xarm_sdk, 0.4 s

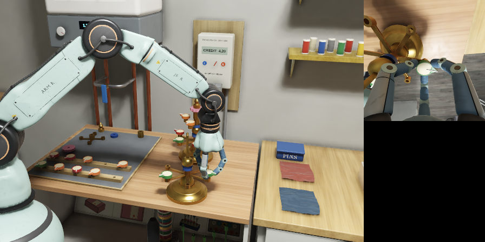R 266 -503 105, 1 0 -100, -58 -82 -1, 30, tips 0 -23 146, 20 11 146, -19 11 146. Base. Camera -695 -660 676, 90 23 -38, 25 -97 0
arm.set_servo_cartesian([265.9, -503.2, 105.0, -179.7, -0.2, -35.2])
arm.set_gripper_position(176)
arm.move_thumb(0.0, -23.2, 146.0)
arm.move_index(20.5, 11.2, 145.9)
arm.move_middle(-18.9, 10.6, 146.2)
base.move(0.0, 0.0, 0.0)

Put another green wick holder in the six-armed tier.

arm.set_servo_cartesian([266.1, -503.7, 98.0, -179.7, -0.3, -35.2])
arm.set_gripper_position(87)
arm.move_thumb(0.0, -12.9, 142.0)
arm.move_index(6.9, 3.3, 139.5)
arm.move_middle(-5.0, 3.5, 139.7)
base.move(-0.1, 0.0, 0.0)
